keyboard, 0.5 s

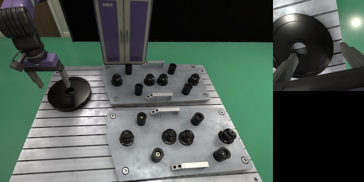R -321 474 397, 0 100 0, -100 0 -6, 98. Camera 520, 4 78 62, 100 -5 0

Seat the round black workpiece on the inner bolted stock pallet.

> a2 f13 s4
